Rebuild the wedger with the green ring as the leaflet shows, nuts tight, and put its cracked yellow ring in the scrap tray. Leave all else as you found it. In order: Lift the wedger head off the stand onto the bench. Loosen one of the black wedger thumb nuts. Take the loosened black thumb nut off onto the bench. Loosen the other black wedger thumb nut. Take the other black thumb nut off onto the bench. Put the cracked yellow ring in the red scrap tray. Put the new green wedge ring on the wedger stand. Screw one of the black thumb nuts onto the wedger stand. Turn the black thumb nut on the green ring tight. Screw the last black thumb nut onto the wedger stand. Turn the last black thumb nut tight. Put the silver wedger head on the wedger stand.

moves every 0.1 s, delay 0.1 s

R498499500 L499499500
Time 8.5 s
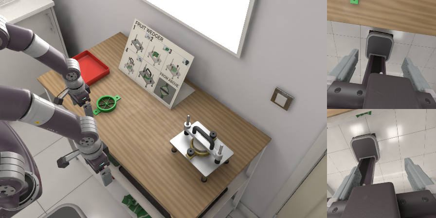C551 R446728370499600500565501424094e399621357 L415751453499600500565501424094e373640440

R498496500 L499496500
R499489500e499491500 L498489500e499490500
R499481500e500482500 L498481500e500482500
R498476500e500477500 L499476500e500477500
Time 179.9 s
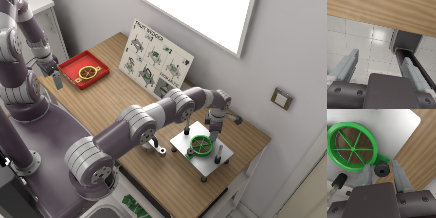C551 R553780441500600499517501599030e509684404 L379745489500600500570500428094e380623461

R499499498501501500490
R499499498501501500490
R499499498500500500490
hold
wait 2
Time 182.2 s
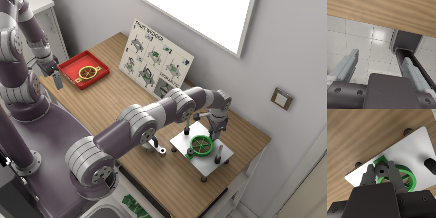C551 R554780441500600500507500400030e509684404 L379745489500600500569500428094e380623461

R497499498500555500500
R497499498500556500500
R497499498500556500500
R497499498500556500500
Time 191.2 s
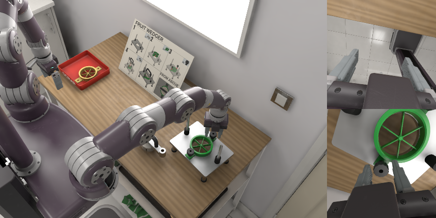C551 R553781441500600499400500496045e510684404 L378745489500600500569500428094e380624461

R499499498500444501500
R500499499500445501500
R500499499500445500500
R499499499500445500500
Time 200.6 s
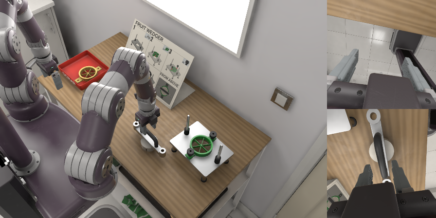C551 R483781445500600500423500437043e474659421 L378746489500600500570500428094e380624461

R500518498
R500506498
hold
R500499499501500500460
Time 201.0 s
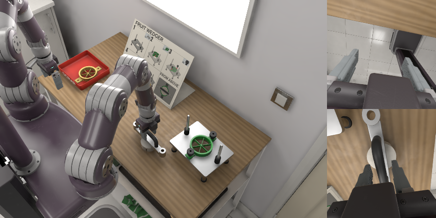C551 R483786445500600500423500437043e474663421 L378746489500600500569500428094e380624461

R500499499500500500460
R500499499500500500460
R500499499500500500482
hold
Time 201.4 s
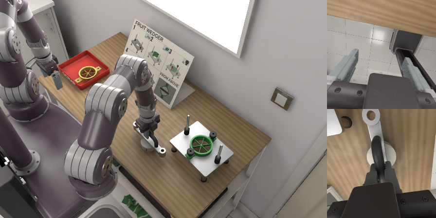C551 R483786445500600500423500437018e474663421 L378746489500600500569500428094e381624461

hold
hold
hold
R501484498
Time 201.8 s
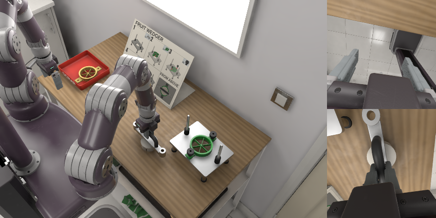C551 R483786445500600500423500437018e474663421 L378746489500600500570500428094e380624461

R503467497
R509453495
R515447491
R523447488
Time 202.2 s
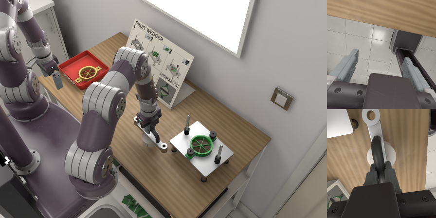C551 R487767443500600500423500436018e475649416 L378746489500600500570500428094e380624461

R530452487
R536458486
R540461486
R542463485
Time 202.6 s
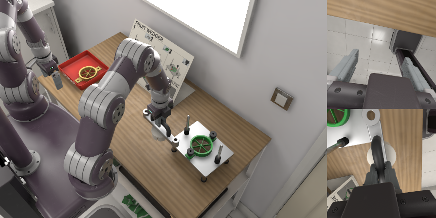C551 R500752438499600500423500437018e481636406 L378745489500600500569500428094e380624461

R544464485
R546467485
R548470487
R551476489
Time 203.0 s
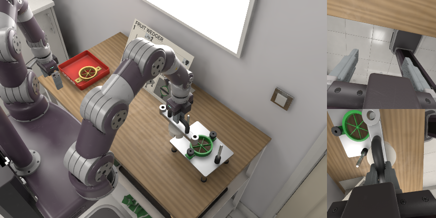C551 R519739433499600500423499436018e488630397 L378745489500600500570500428094e380624461

R552483492500501499500
R547494494
R539501496
R522502498
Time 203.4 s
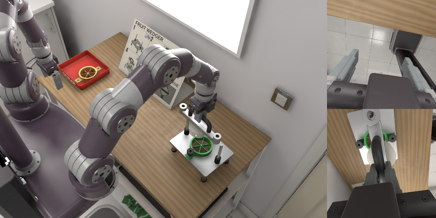C551 R539737430499600500422499437018e497635395 L379745489500600500569500428094e380624461

R507499498
R500497499
hold
R499498499
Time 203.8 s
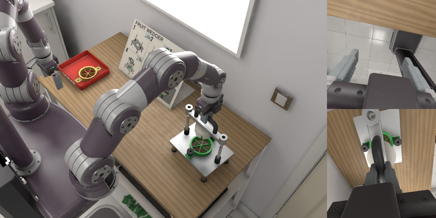C551 R540737430500600500422500437018e498636395 L378745489500600500570500428094e380624461

R501504499
R502510499
R501512499
R500513499
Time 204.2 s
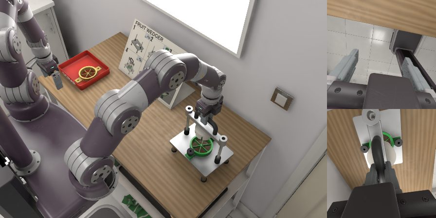C551 R541741431500600500422500437018e500639396 L379745489500600500569500428094e380624461

R499518499
R498525498
R499531499
R499534499
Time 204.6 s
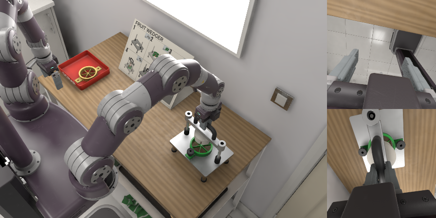C551 R541754431500600500422500437018e502646398 L378745489500600500570500428094e380624461

R499530499
R499525499
R499519498
R499514498
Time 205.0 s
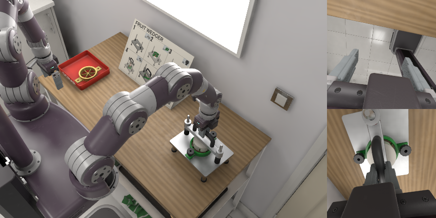C551 R541765430500600500422500437018e505655400 L379745489500600500569500428094e380624461

R499507499
hold
hold
hold
R500498499500500500540
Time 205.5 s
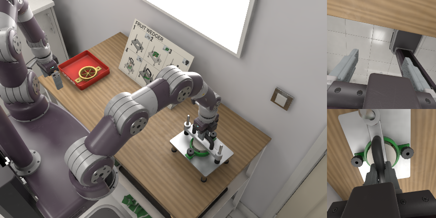C551 R540767431500600500422500437018e505657401 L379745489500600500569500428094e380624461

R500499499500500500540
R499498499500500500540
R499499498500500500513
hold
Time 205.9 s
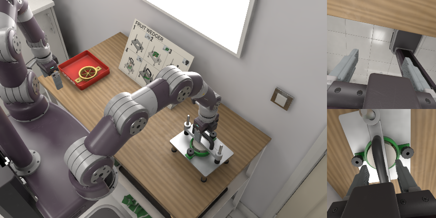C551 R540766431500600500422500437059e505657401 L378745489500600500570500428094e380624461

hold
R499492499
R499478499
R497466497500500500534
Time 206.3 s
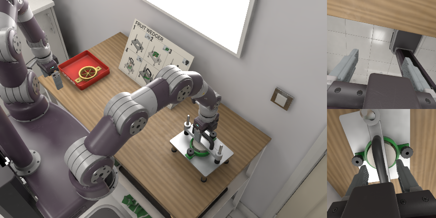C551 R541763431500600500422500437060e505654400 L379746489500600500569500428094e380624461

R492461492
R485462485
R477466476
R470471470
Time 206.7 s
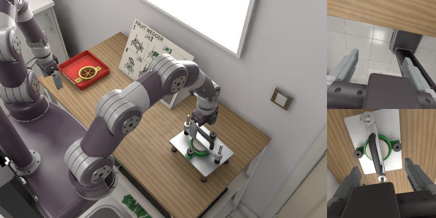C551 R535748425501600501422501437094e499639395 L378746489500600500570500428094e380624461

R468474468
R469478470
R473482473
R481488481
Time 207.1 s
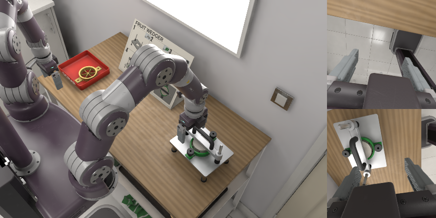C551 R522738413501600501422501437094e490625387 L378745489500600500570500428094e380624461

R491495490
hold
R500500499
hold
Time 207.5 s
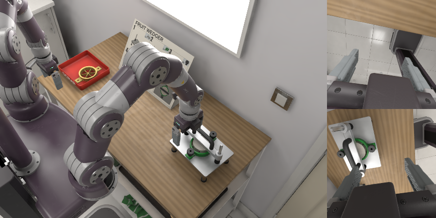C551 R521737412500600500422500437094e488624385 L379745489500600500569500428094e381624461

hold
hold
hold
hold
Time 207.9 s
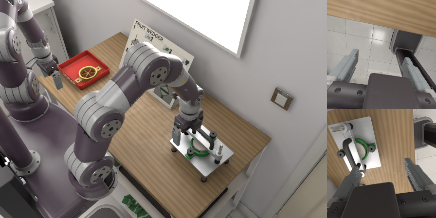C551 R520737412500600500422500437094e488624385 L378745489500600500569500428094e380624461

hold
hold
hold
hold
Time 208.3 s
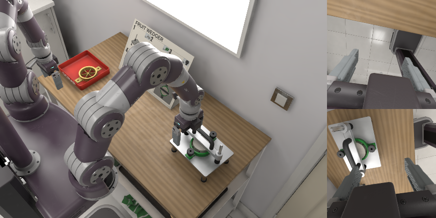C551 R520737412500600500422500437094e488624385 L379745489500600500569500428094e381624461

hold
hold
hold
